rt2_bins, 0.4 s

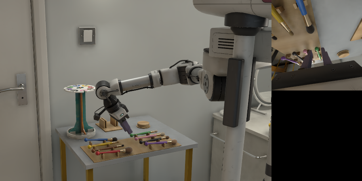R 742 -95 851, -18 -47 -86, 94 -35 0, 30. Camera -276 965 1377, 66 -72 -23, -74 -68 1

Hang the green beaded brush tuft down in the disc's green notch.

0 128 128 125 130 127 128 186
